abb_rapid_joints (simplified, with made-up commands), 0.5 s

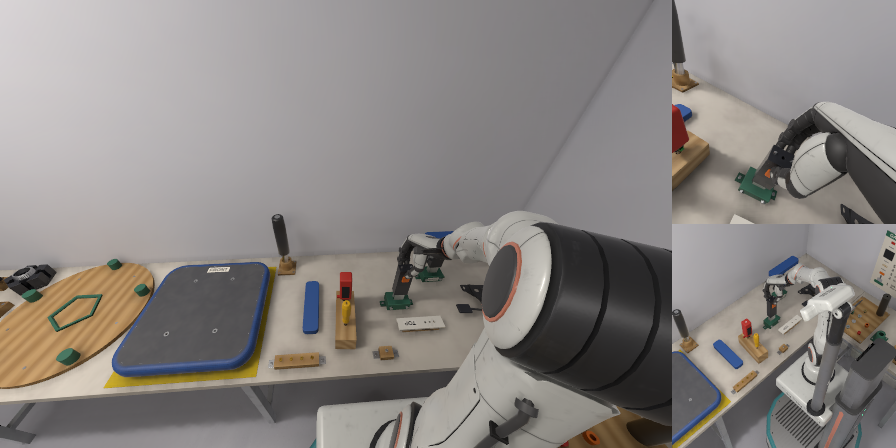R joints 31 1 127 43 39 -78, 532 -134 953, 1 19 -98, 100 0 1, 25, tips 22 44 176, 34 90 178, 9 90 177, -14 61 80, -31 60 72. Torso joints 486. Base. Camera 26 150 1566, 79 -5 -62, -7 -100 0
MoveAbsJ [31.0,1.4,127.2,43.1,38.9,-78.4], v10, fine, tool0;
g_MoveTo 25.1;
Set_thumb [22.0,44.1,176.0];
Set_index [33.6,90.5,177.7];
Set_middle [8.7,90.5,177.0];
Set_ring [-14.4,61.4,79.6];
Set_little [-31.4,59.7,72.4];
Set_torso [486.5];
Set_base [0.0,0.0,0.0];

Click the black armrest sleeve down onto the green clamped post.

MoveAbsJ [31.0,0.8,127.2,41.4,39.4,-77.1], v20, fine, tool0;
g_MoveTo 10.2;
Set_thumb [26.2,86.0,159.1];
Set_index [30.8,69.3,170.1];
Set_middle [8.1,70.6,168.3];
Set_ring [-14.6,61.7,79.0];
Set_little [-30.4,59.3,72.1];
Set_base [-0.1,0.0,0.0];
